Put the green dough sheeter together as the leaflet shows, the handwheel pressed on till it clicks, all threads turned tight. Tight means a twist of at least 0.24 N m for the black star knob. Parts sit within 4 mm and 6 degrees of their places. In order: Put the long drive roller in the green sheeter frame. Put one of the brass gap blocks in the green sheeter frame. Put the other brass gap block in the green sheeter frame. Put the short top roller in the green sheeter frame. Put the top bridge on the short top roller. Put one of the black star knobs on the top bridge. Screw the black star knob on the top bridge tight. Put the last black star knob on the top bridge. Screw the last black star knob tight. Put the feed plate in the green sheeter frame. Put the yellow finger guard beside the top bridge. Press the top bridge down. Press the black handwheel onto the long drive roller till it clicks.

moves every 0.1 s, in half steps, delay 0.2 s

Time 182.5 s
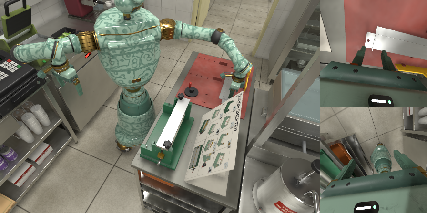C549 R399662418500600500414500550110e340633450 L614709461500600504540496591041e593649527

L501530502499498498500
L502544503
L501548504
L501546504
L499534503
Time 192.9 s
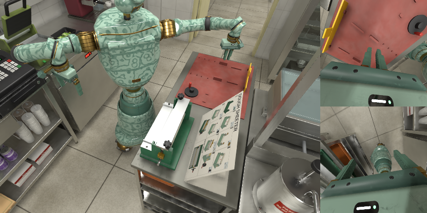C549 R399662418500600500414500550110e340633450 L612678510498600499400498498014e585650572

L609514533502526496500
L608516528502524496500
L608522524501524497500
L605532516501524497500
L597542512501522497500
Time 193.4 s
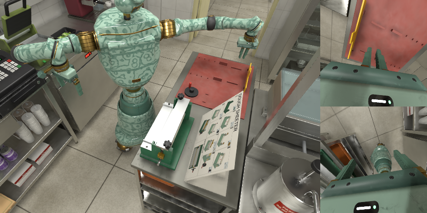C549 R399662418500600500414500550110e340633450 L640681519498600499403498523014e589646565

L572548507501516494500
L544548504501512494500
L521540503
L508528502
L503518501
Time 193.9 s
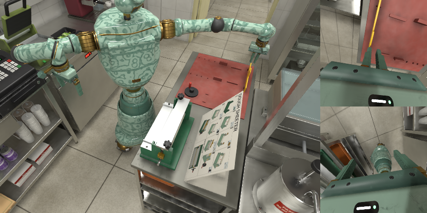C549 R399662418500600500414500550110e340633450 L661693521498600499408498539014e593640546

L501510502
L501504502
hold
hold
hold
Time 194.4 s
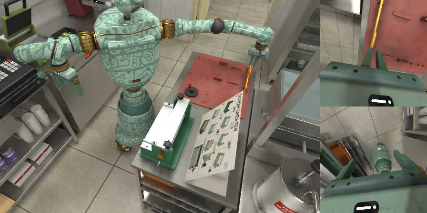C549 R399662418500600500414500550110e340633450 L662697522499600499408499539014e594641545

L498504494500500500510
L497512488
L495524479500502500500
L495534475501502497500
L494542477
L497544488
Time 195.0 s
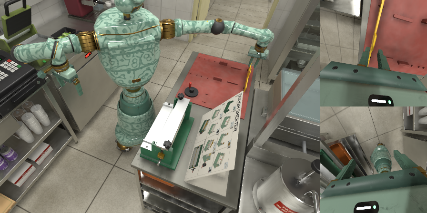C549 R399662418500600500414500550110e340633450 L661700519499600500408499540024e594642544

L499536496
L499522498
L500510500
hold
hold
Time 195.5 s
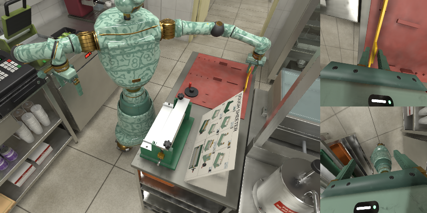C549 R399662418500600500414500550110e340633450 L660710515500600500408500540024e594644542

L498498501
hold
hold
hold
L500504500
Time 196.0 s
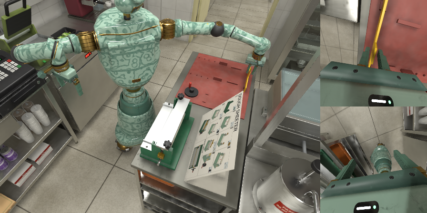C549 R399662418500600500414500550110e340633450 L660710516500600500408500540024e594644542

L500508500
hold
hold
hold
L500500500500500500476
